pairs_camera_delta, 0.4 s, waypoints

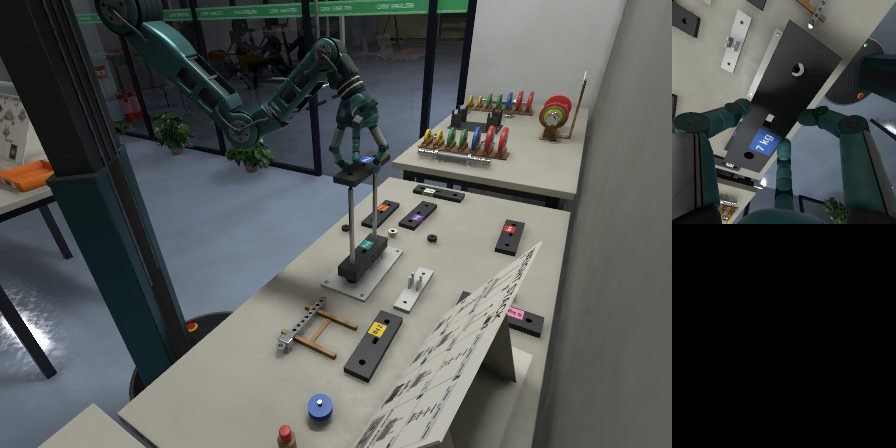R 48 -144 879, 1 86 51, -85 -26 46, 53, tips 0 -51 152, 23 13 149, -23 13 149. Base. Camera 636, -4 -86 -51

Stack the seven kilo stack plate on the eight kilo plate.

position x=+0 y=+9 z=+5 rotation rx=-0.2 ry=+0.2 rz=-0.4 grip=-15 thumb thumb_x=+0 thumb_y=+39 thumb_z=-12 index index_x=-13 index_y=-17 index_z=-9 middle middle_x=+15 middle_y=-20 middle_z=-11 | base forward=+0 left=+0 turn_left=+0.0
